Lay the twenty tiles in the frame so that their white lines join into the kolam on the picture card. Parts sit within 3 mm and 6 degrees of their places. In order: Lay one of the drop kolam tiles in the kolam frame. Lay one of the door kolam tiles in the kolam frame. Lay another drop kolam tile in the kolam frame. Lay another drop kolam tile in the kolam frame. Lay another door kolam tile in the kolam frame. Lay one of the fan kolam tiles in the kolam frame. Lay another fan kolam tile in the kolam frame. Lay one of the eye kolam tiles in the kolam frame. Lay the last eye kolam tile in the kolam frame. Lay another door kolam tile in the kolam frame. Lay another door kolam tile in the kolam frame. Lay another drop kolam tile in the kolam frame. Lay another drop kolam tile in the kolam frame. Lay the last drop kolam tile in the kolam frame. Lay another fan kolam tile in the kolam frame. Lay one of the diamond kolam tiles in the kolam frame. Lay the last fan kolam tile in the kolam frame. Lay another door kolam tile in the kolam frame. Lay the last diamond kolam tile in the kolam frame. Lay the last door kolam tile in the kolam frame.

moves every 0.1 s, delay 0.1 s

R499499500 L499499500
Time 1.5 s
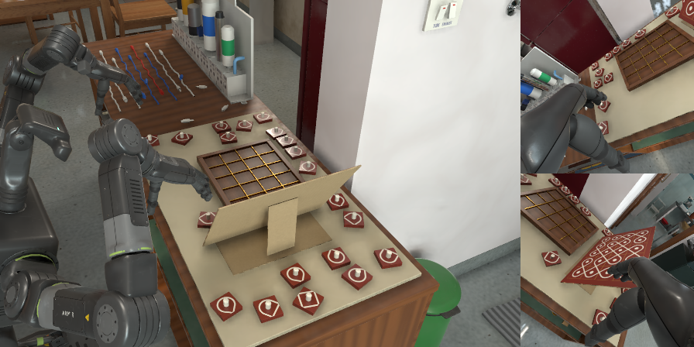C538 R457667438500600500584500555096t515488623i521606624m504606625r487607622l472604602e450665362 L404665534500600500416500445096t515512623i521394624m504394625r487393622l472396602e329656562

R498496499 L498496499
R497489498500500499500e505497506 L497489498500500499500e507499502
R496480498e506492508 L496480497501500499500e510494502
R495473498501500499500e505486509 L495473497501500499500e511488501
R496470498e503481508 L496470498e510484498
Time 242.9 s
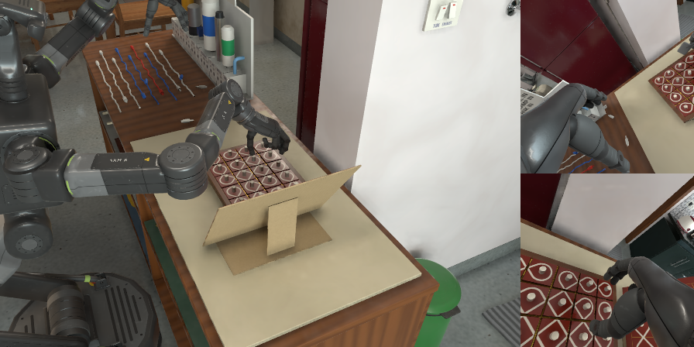C538 R506695526504600500599496512069t515505624i524589625m507589625r490540566l479539559e461655447 L432630585500600500409500459096t515512623i521394624m504394625r487393622l472396602e370633619

R477467458500500502500e493487459
R477467457
R476468456
R476471457
R477474460
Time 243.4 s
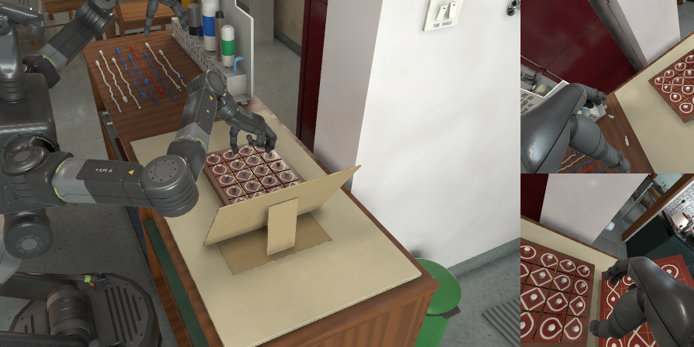C538 R495680506503600501599497512069t515504624i524589625m507589625r490540566l478539560e457648427 L432630585500600500409500459096t515512623i521394624m504394625r487393622l472396602e370633619

R480478465
R486485474499500501500
R491490484
R496495493
hold
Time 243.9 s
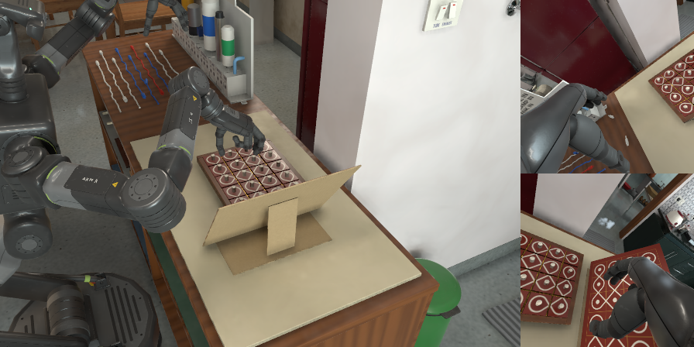C538 R488672493503600500599497512069t515504624i524589625m507589625r490540566l478539560e452647414 L432630585500600500409500459096t515512623i521394624m504394625r487393622l472396602e370633619

R499499500
hold
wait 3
R499499501
hold
hold
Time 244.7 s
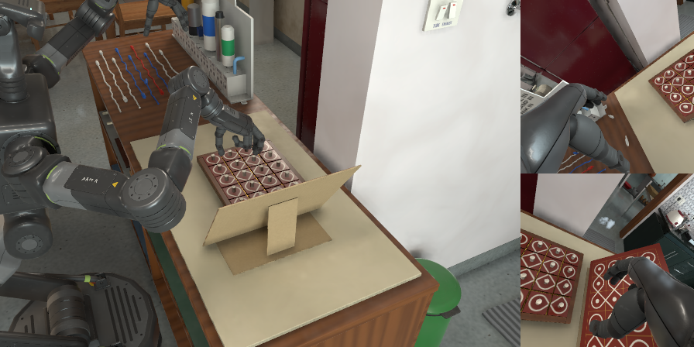C538 R488672493502600500599498512069t515504624i524589625m507589625r490540566l478539560e452646414 L432630585500600500409500459096t515512623i521394624m504394625r487393622l472396602e370633619

hold
hold
hold
hold
hold
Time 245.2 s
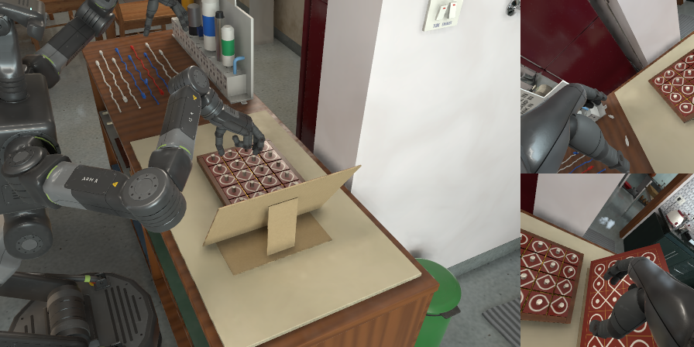C538 R488672493502600500599498512069t515504624i524589625m507589625r490540566l478539560e452646414 L432630585500600500409500459096t515512623i521394624m504394625r487393622l472396602e370633619

hold
hold
hold
hold
hold
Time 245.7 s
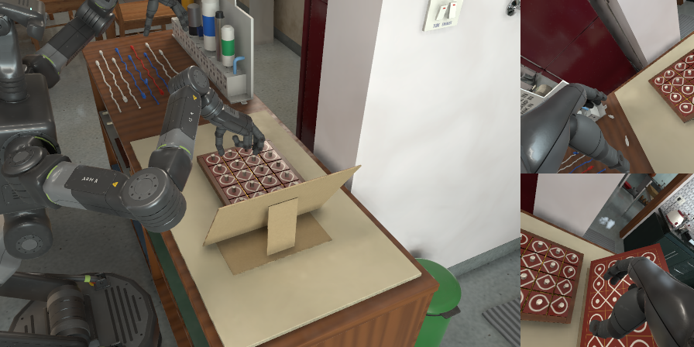C538 R488672493502600500599498512069t515504624i524589625m507589625r490540566l478539560e452646414 L432630585500600500409500459096t515512623i521394624m504394625r487393622l472396602e370633619

done
